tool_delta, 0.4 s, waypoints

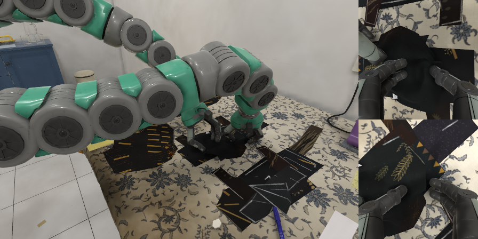R 208 411 548, 10 92 37, 99 -8 -7, 40, tips 0 -29 145, 12 28 147, -12 28 146. L 91 405 521, 42 90 -12, -78 29 -56, 39, tips 0 29 145, 12 -28 146, -12 -28 146. Camera 1180, -1 52 86, 100 1 0

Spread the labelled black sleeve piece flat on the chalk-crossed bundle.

R500500500498500499504t500497501i500500500m500500501 L500500500500500500502t500501500m500500500
